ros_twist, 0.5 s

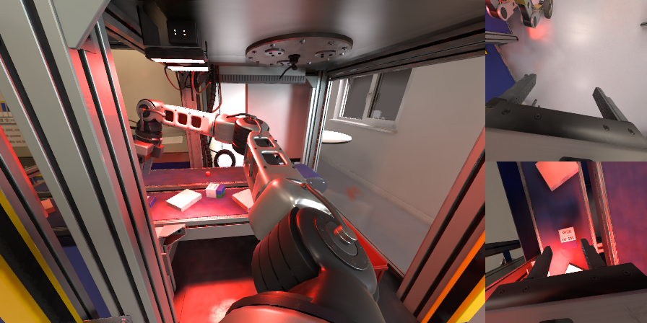R 539 -420 1014, 31 15 -94, 42 -91 0, 56. L 305 460 1109, 0 0 -100, 0 100 0, 110. Base. Head -70 21. Camera 72 -87 1242, 32 -88 -36, -94 -34 0

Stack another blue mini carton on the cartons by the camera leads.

right_twist: {linear: {x: 0.002, y: 0.000, z: -0.041}, angular: {x: -0.01, y: -0.01, z: -0.01}}
right_gripper: {position: 0.060}
left_twist: {linear: {x: 0.000, y: 0.000, z: 0.000}, angular: {x: 0.00, y: 0.00, z: 0.00}}
left_gripper: {position: 0.110}
cmd_vel: {linear: {x: 0.000, y: 0.000}, angular: {z: 0.000}}
head: {pan: 0.00, tilt: 0.00}
